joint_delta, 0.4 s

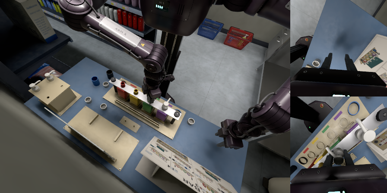R joints 82 6 -109 98 -72 -11 49, 350 35 134, 0 0 -100, 73 68 0, 32. L joints 79 73 -111 95 -59 -5 36, 404 418 97, 0 -1 -100, 97 26 0, 41. Torso joints 890. Base. Camera 703 129 719, -51 -18 -84, -39 92 4

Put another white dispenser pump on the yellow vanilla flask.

R510500501507497508511513 B500500500
